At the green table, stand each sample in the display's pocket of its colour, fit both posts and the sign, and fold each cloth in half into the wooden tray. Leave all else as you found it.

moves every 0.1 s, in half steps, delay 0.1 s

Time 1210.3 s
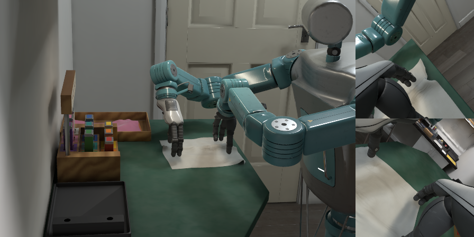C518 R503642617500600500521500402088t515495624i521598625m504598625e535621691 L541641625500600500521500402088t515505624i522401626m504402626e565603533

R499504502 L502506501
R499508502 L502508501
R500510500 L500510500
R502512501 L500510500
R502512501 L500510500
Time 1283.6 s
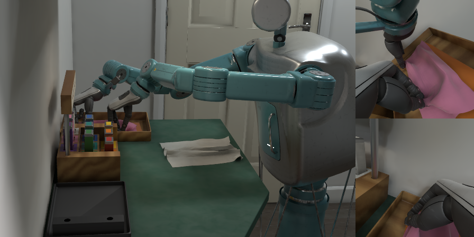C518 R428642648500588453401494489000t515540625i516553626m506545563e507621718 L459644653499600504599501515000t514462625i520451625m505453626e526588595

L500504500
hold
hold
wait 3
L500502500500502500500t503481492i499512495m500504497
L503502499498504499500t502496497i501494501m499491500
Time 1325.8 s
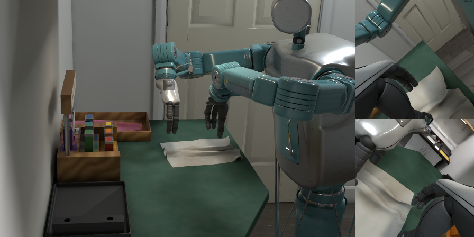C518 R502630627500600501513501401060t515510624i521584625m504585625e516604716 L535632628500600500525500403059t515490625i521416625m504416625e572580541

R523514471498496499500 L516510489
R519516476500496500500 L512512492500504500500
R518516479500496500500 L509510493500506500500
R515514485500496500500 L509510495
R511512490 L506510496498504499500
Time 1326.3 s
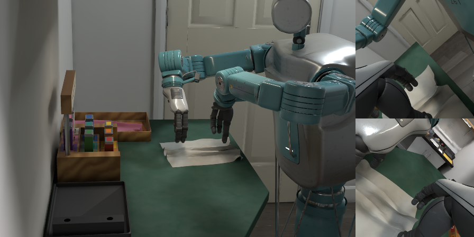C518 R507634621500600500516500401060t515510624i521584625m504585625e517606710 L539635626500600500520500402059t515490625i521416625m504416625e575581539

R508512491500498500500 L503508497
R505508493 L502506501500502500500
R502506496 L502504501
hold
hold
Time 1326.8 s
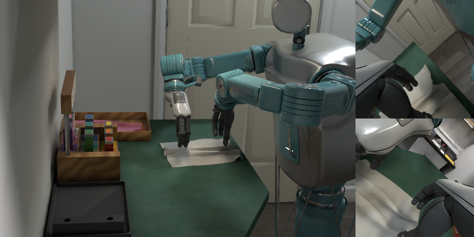C518 R509636619500600500518500402060t515510624i521584625m504585625e517607709 L540636625500600500518500402059t515490625i521416625m504416625e576582538

hold
R500502500 L500504500
R500506500500498500500 L498508499
R500514500 L500514500
R501520498 L500518500
R501522498 L500522500
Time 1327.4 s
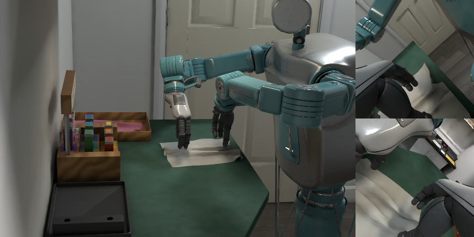C518 R509638619500600500518500402060t515510624i521584625m504585625e518608709 L540638625500600500518500402059t515490625i521416625m504416625e575583538

R501524498498498499500 L500524500
R500524500 L501524498
R500520500 L501520498
R501516498 L500514500
R501510498 L500510500
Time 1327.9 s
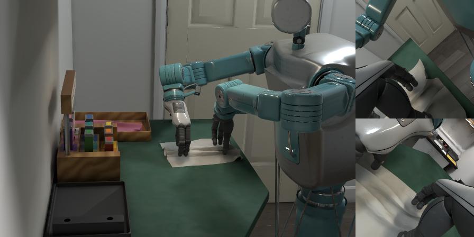C518 R509644618501600500519499402060t515510624i521584625m504585625e518612709 L540644625500600500518500402059t515490625i521416625m504416625e575586538

R500504500 L500506500
hold
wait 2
R500502500 L500502500
R500504500
R500506500 L500502500
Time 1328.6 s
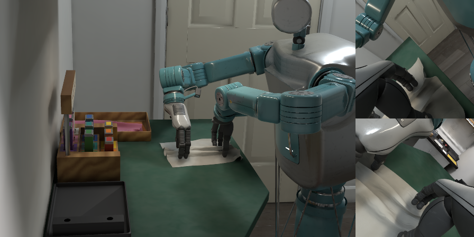C518 R509645618500600500519499402060t515510624i521584625m504585625e519612709 L540645625500600500518500402059t515490625i521416625m504416625e575587538

L500502500
R500504500
R500506500 L500502500
hold
L500502500
L500502500
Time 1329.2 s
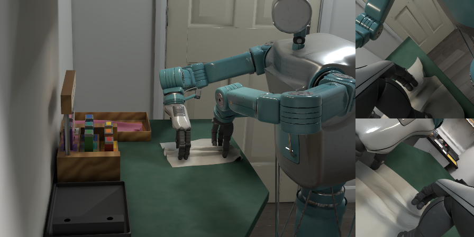C518 R509646618500600499519499402060t515509624i521584625m504585625e519613709 L540646625500600500518500402059t515490625i521416625m504416625e575587538

L500502500
hold
Rt500499501 L500504500
hold
Lm500499501
Rt501499500
hold
Rt501501500i500498500m500499500 Lm500498501
Rt501507500i500494500m500497500
R500500500t501509500i500493500m500496500 L500500500500500500500
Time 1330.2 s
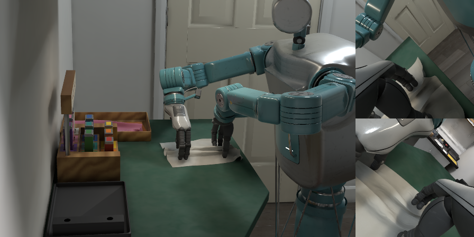C518 R509646618500600500519500402059t515510625i521583625m504585625e519613709 L540646625499600500518500402060t515491625i521416625m504416625e575587538

Ri500494500m500496500 Lt500500499
Rt500509499i500495500m500495500 Lm500498500
Rt500508498i500495499m500495499 Lt499500500
Rt500507498i500495499m500495499 Lt500501501i500499501m500497500
Rt500498501i500502501m500502501 Lt500506501i500493501m500491500
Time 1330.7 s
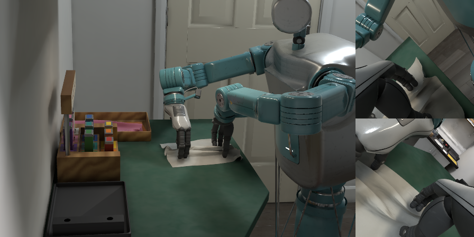C518 R509646618500600500519500402040t516521624i521574625m504578625e519613709 L540646625499600500518500402060t515491624i521416625m504415625e575587538

Rt499482503i500516503m500516502 Lt500512500i500488500m500484499
Rt500470501i500526501m500525501 Lt500516500i500484500m500477499
Rt500473499i500527498m500524499 Lt500515499i500486499m500481499
Rt500476495i500517497 Lm500493500
Rt500489497m500509499 Lm500502500
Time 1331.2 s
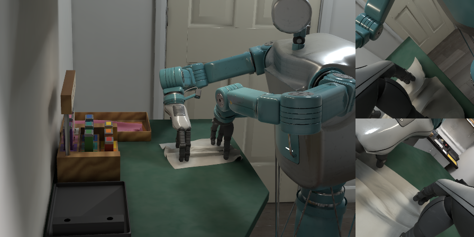C518 R509646618500600500519499402093t515494625i521601626m504601626e519613709 L540646625499600500518500402096t515509624i521397625m504391625e575587538

Rt500497499
Rt500502501m500501500
Rm500498500
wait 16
L498500499501500498500
R500502500496498500500 L498500499505500498500
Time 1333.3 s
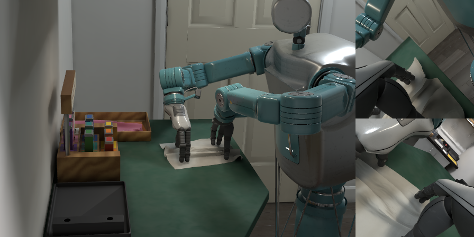C518 R509646618500600500519499402096t515489623i521605625m504605625e519613709 L540646625499600500518500402096t515511623i521396625m504394625e575587538

R499502502493498501500 L501500498509502499500
R499500502492500499500 L501500498508500501500
R499500502492500499500 L501500498508500501500
R499502502492500499500 L501500498506500501500
Rt500501500 L501502498504500500500
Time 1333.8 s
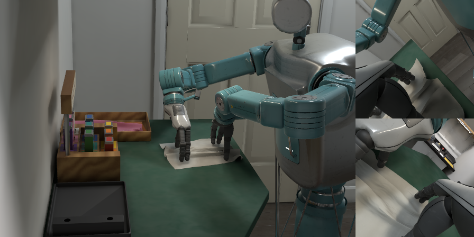C518 R509646618501600494520494402096t515488623i521605625m504605625e519615711 L540646625499600506518506402096t515511623i521396625m504394625e577589536

R500506500 L500504500504500502500t501500500
R500506500 L498504499502500501500
hold
L500504500t501499500
R500504500 L500502500
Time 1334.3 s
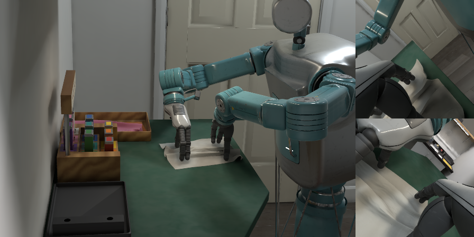C518 R509646618501600492520492402096t515488623i521605625m504605625e519615712 L540645625499600508518508402096t515512623i521396625m504394625e578590536

Rt501502501
hold
Rt501503501
Lt501498501
hold
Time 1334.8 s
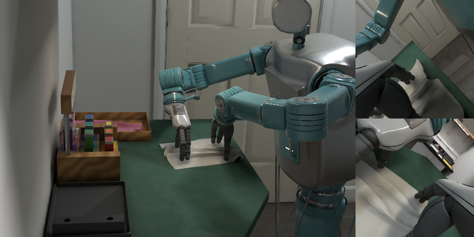C518 R509646618501600493520493402096t515488623i521605625m504605625e519615712 L540645625499600508518508402096t515512623i521396625m504394625e578590536

Lt501498500
Rt501503500 Lt501498500
Rt501504501 Lt501497500
R498504504 L502502496
R499504506t501505501 L501502494t502495501
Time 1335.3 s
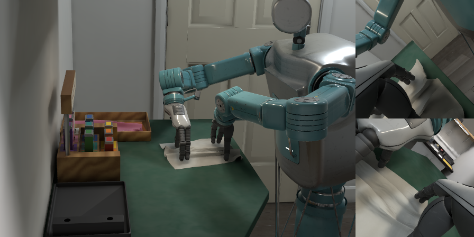C518 R509646618501600493520493402096t515488623i521605625m504605625e519615712 L540646625499600508518508402096t515511623i521396625m504394625e578590536

R499504506t501505501 L501502494t502496501
R499506506 L501504494
R499504506t501503500 L501504492
R501506509t501501500 L501504492
R499506508 L501504492
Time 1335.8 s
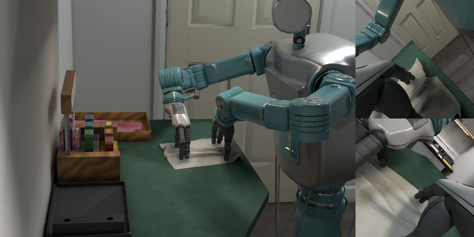C518 R509646620501600492520492402096t515494624i521605625m504605625e519615713 L540645623499600508518508402096t516506624i521396625m504394625e580590535

R499506508 L501504492
R499506508 L502504490
R499506508t502497499 L502504490
R498506510 L501504492
R498506510t503496499 L501504492
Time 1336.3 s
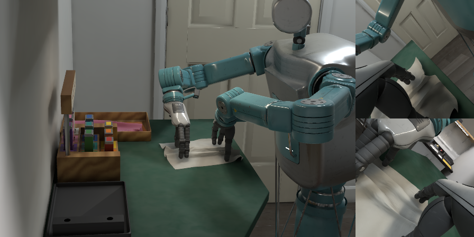C518 R508645622501600492520492402092t515498624i521605625m504605625e519616715 L540645621499600508518508402092t516502624i521396625m504394625e581591534

R501504509t503496500 L502504490
R501504509 L502504490
R499506508 L501502492t501505499
R499506508 L501502492
hold
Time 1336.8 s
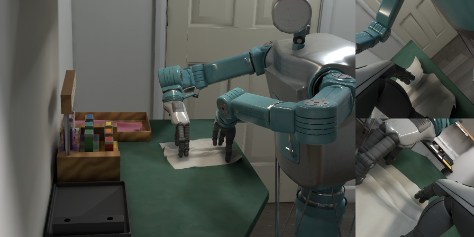C518 R508645623501600492520492402093t517497624i521605625m504605625e519616717 L541645619499600508518508402094t517504624i521396625m504394625e583591533

Rt501496499
L500504500
hold
Lt500502499
Rt501496499
Lt500502500
R499504502 Lt499501500
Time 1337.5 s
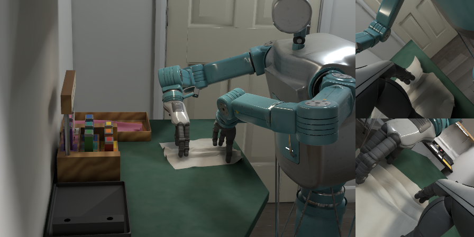C518 R508645624501600492520492402092t517498624i521605625m504605625e519616717 L541645619499600508518508402094t517505623i521396625m504394625e584591533

Rt500496500
Lt499501500
hold
hold
Rt500497499
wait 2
Rt499497499
Lt499502499
hold
R499504502
Lt499501500
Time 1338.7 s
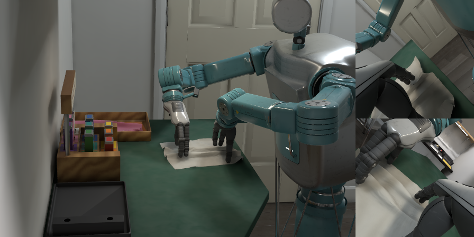C518 R508645624501600492520492402093t517497623i521605625m504605625e519616717 L541645619499600508518508402094t516504623i521396625m504394625e584591533

hold
hold
hold
hold
Lt498501500
hold
hold
hold
hold
Rt499497499
Lt498502499
hold
hold
hold
Rt499498500
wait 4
L498502499
hold
hold
hold
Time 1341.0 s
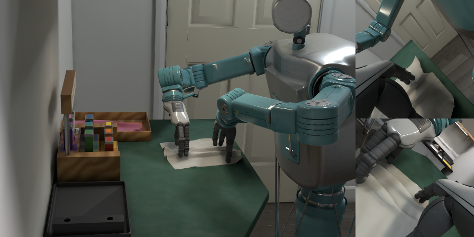C518 R508645624501600492520492402094t516496623i521605625m504605625e519616717 L541645619499600508518508402095t516505623i521396625m504394625e584591533

hold
hold
hold
hold
hold
Rt498497499
hold
hold
Rt499498500
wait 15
Rt500498499
hold
hold
Rt500498500
hold
hold
hold
hold
hold
hold
hold
hold
hold
hold
hold
hold
hold
R498504504 L499502497
R498504506 L501502494
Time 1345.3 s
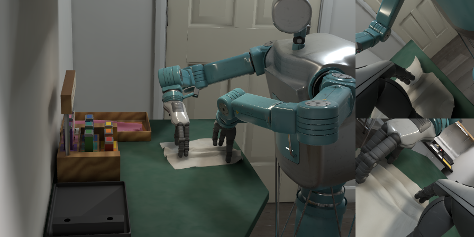C518 R508645624501600492520492402094t516496623i521605625m504605625e519616717 L541645619499600508518508402095t516505623i521396625m504394625e584591533

R497504507 L502502494t499502500
R497504507 L502502494
R497504507 L501504494
R497504507t500497499 L501504492
R495504507 L501504492t501503499
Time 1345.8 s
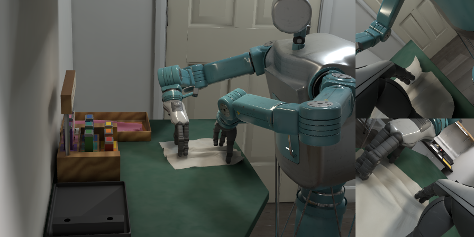C518 R508645625501600492520492402093t516497623i521605625m504605625e519616719 L541645618499600508518508402094t515504624i521396625m504394625e585591532

R495504507 L503502493
R497504507t500496500 L503502493
R498504506 L502502494t501503500
Rt500496500 Lt502502500
Lt502502500
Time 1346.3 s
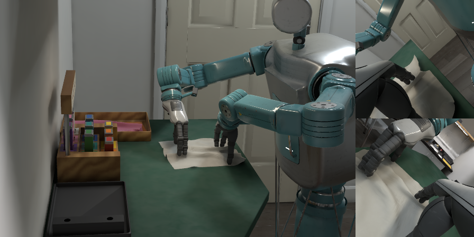C518 R507645627501600492520492402093t517497623i521605625m504605625e519616720 L542645616499600508518508402094t515504623i521396625m504394625e587591532

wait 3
Lt502503499
Lt503503499
Rt500496499
L500502500t502502500
hold
R499500502 L500498500
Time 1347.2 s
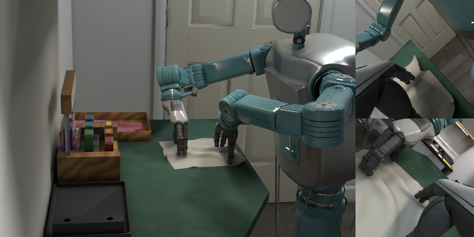C518 R507645627501600492520492402093t517497623i521605625m504605625e519616720 L542645616499600508518508402095t516505623i521396625m504394625e587592532

R499496502498500499500 L500494500
R497488501t501497500 L500486500t500502500
R500484500t499496501 L500484500t498504501
Rt499496501 L500490500
Rt498497500
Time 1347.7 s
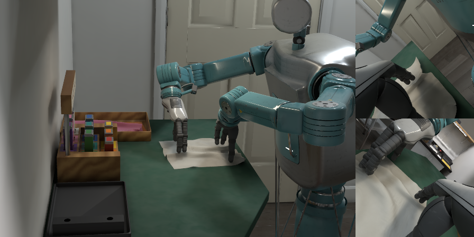C518 R507643627501600492520492402096t516491623i521605625m504605625e519616720 L542643616499600508518508402096t516510623i521396625m504394625e587591532

R500500500 Lt499501500
hold
R501498498t500506501i500497501m500496500 L500498500t500494501i500505501m500504501
R501490494502498501500t500512501i500491501m500491500 L498492504t500489501i500511501m500510501
R502484490504498502500t500515501i500488501m500487500 L497488507498498499500t500489500i500513500m500513500
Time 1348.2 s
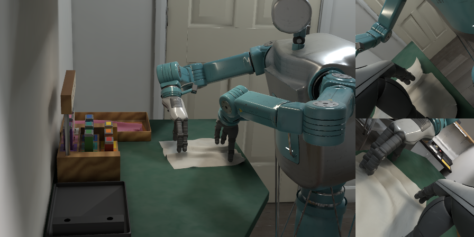C518 R507643627501600492520492402096t515493624i521603625m504603625e519615720 L542642616499600508518508402095t515508624i521399625m504396625e587591532

R503484488504498500500t500512500i500489500m500487500 L496488514496498500500t500489500i500510500m500511500
R502490486504498500500t500511500i500491499m500488500 L496490520496498500500t500489500i500510500m500511500
R503490484504498502500t500506500i500490500m500490501 L495490522496496500500t500494500i500505500m500511500
R503492482506498502500t500505500i500496500m500495500 L494492524496496500500t500495500i500504500m500505500
R502492479506498501500i500495500m500497500 L494492524494496499500t500496500i500504500m500504500
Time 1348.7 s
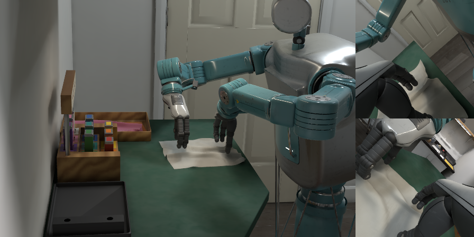C518 R508639623500600496522496403060t515510625i521585626m504584626e518612715 L541639620499600505520505402062t516492624i521415626m504415625e583588534

R502494481t500505500i500498500 L494494524494496498500t500498500i500502500m500501500
R503496484504498502500t500501500m500499500 L496496520496496498500t500491500i500506500m500504500
R501496487504498502500t500505500i500497500m500497500 L496496515t500499500i500501500m500501500
R501498492t500498500i500499500m500499500 L498498510498500499500t500491499i500506499m500504499
R500500496 L499498506498500499500t500503500i500498500m500499500
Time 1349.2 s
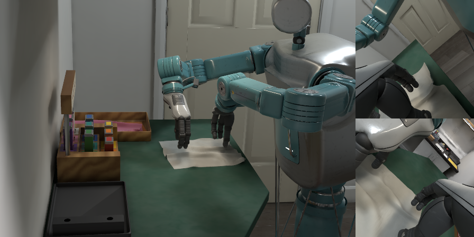C518 R508638619500600500524500403052t515514625i521581626m504581625e518609708 L540638626500600501523501403052t516486624i521420626m504418626e576585537

Rm500501500 L499500502i500498500m500499500
hold
Lt500502500
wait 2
R499502497502500501500t500501500 L502502501t500496500i500503500m500503500
R498504495t500506500i500496500m500498500 Lt500495500i500505500m500505500
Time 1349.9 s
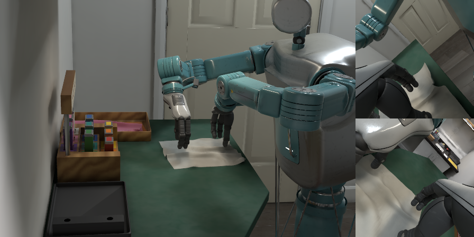C518 R508638619500600500524500403055t515512625i521581626m504582625e518609708 L539638626500600500523500403055t515488624i521418625m504418625e575585538

R497508492502502501500t500502500i500498500 L502506501t500495500i500505500m500505500
R495512491504502500500t500506500i500496500m500497500 L502508501t500496500i500505500m500505500e500496500
R494514489504504500500t500499500i500501500m500499500 L504510502502502501500t500496500i500505500m500505500
R492514488504504502500i500501500 L503510503t500496500
R494516489504504502500i500501500 L503514503t500496500i500503500m500501500
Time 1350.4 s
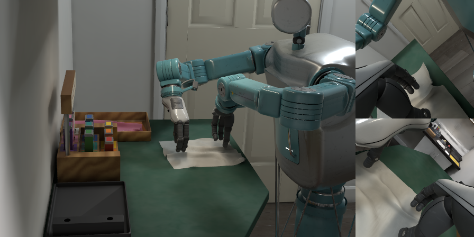C518 R507640617500600503522503403048t515516625i521578626m504579625e518608705 L540639626500600501523501403042t516482624i521425625m504425625e575585538

R495516491506502502500t500499500 L505514504t500499500i500501500m500501500
R496514494506502502500 L506514502502502501500t499499500
R498512495504504502500 L506514502i500499500
R499510497504504500500 L504514502
R500510500 L504512502500502500500
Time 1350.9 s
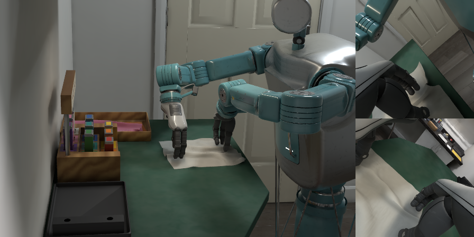C518 R506644615498600507519507402050t515514625i521579626m504579625e519608701 L541643627500600502521502402037t515479625i521428625m504427625e575587538

R500506500502502501500 L504510502
L503510503
R500502500
L500504500
R501502498 L500502500
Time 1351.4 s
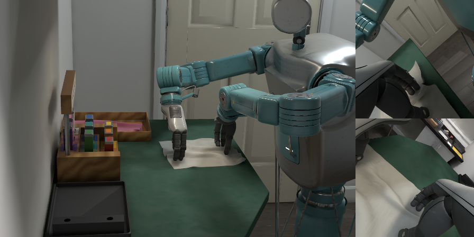C518 R506645615498600509518509402050t515514625i521579626m504579625e519609701 L542646628500600502521502402037t515479625i521427625m504427625e574588538

R502502494
R502502490 Lt501500500
R501502487
R501502487i501503500
R501502487
